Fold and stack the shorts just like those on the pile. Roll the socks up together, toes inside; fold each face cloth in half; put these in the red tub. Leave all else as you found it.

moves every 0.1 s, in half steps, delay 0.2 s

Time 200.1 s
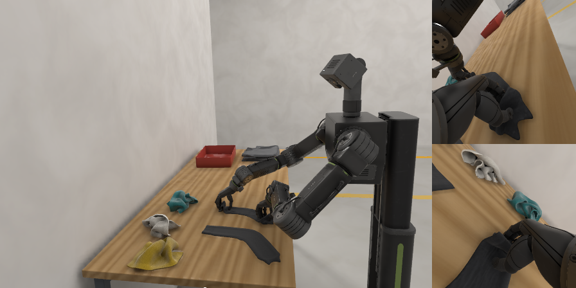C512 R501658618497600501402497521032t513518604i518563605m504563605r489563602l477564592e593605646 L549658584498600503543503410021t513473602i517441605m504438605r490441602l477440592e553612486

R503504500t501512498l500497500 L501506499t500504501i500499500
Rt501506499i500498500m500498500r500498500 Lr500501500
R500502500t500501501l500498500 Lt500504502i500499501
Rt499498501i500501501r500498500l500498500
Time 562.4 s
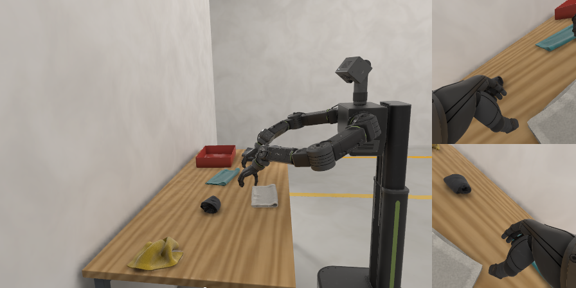C512 R541629684499600491401500511055t512505604i518573606m503573605r489573603l477575592e619573734 L530629619505598520596501473049t513492604i518430605m504430605r490429602l477427592e591577539

B530545500
B532550500
B535553500
B537556500
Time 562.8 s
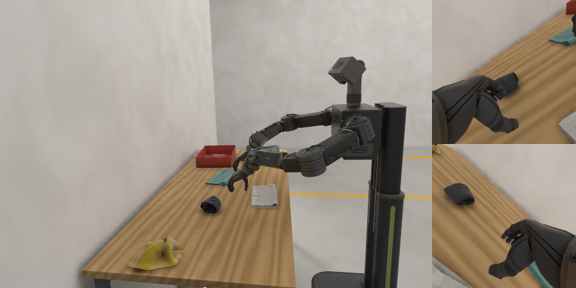C512 R525629669499600491401500511055t512505604i518573606m503573605r489573603l477575592e603573718 L515629604505598520596501473049t513492604i518430605m504430605r490429602l477427592e575577523

B539559501
B540560501
B540560500
B539559500
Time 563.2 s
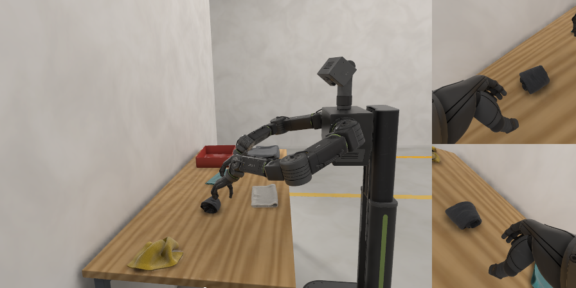C512 R505629648499600491401500511055t512505604i518573606m503573605r489573603l477575592e582573697 L495629583505598520596501473049t513492604i518430605m504430605r490429602l477427592e555577502

B538558500
B537556500
B535553500
B533549500
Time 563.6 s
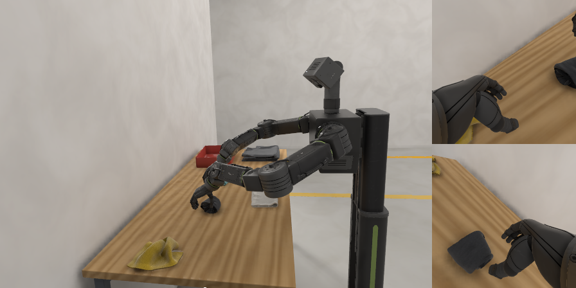C512 R483629626499600491401500511055t512505604i518573606m503573605r489573603l477575592e561573676 L473629561505598520596501473049t513492604i518430605m504430605r490429602l477427592e534577481

B530544500
B526539500
B521533500
B517527500
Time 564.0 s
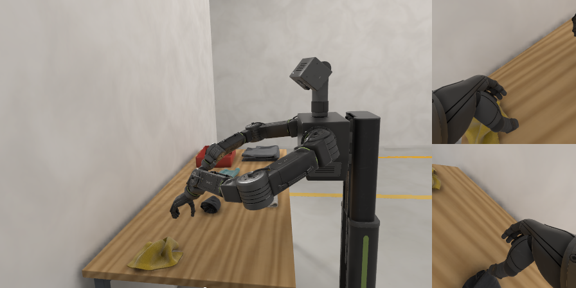C512 R466629609499600491401500511055t512505604i518573606m503573605r489573603l477575592e544573660 L456630544505598521596500473049t513492604i518430605m504430605r490429602l477427592e517577465

B513520500
B509513500
hold
hold
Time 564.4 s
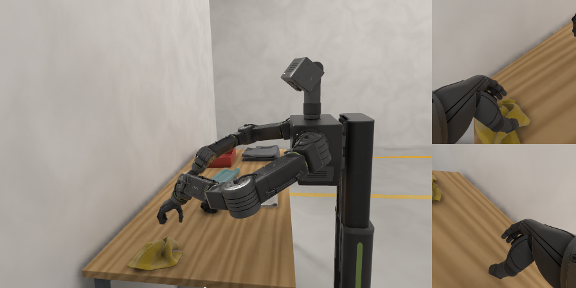C512 R457629600499600491401500511055t512505604i518573606m503573605r489573603l477575592e537573652 L447629535505598521596501473049t513492604i518430605m504430605r490429602l477427592e510577457

hold
hold
hold
hold
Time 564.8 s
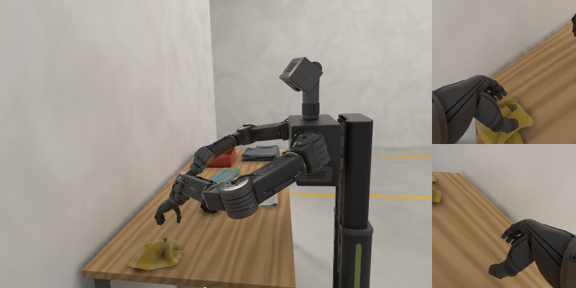C512 R457629600499600491401500511055t512505604i518573606m503573605r489573603l477575592e537573652 L447629535505598520596501473049t513492604i518430605m504430605r490429602l477427592e510577457

hold
hold
hold
R506496503497500500500 L504498499500496500500
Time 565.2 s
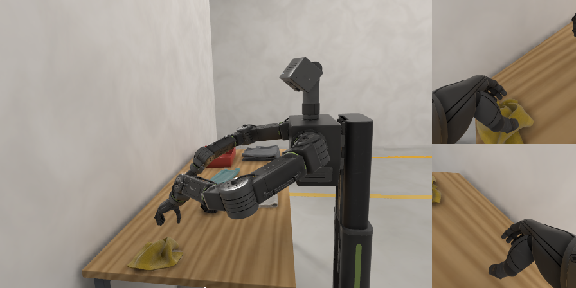C512 R457629599499600491401500510055t512505604i518573606m503573605r489573603l477575592e537573652 L446629534505598520596500473049t513492604i518430605m504430605r490429602l477427592e509577457

R507494507494500500500 L506498497499490501500r500501500l500501500
R512492513490500501500 L506500495497482500500
R518488519486500502500t500501500 L509500495496476501500t500498500i500501500
R523486528483500502500 L512500492494468503500t500499500m500501500
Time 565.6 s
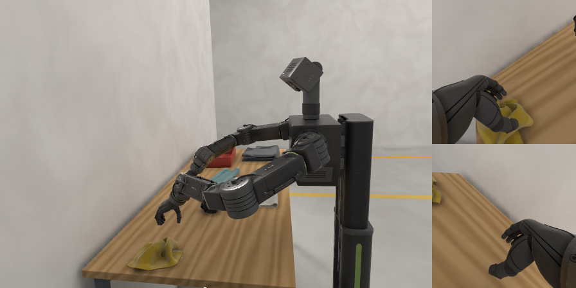C512 R457628600499599489401501511055t512505604i518573606m503573605r489573603l477575592e538573653 L447629534504598520597501476049t513492604i518430605m504430605r490429602l477428592e510578457

R526482531479500503500i500501500 L513500491494462503500m499500500r500501500l500501500
R527482532477500502500i500499500 L512500489491458502500t500499500i500501500m500501500
R528482534476500503500 L512502489491456502500r500501500l500501500
R528482534476500503500l500501500 L513504488491456502500t500494500i500503500m500501500r500501500
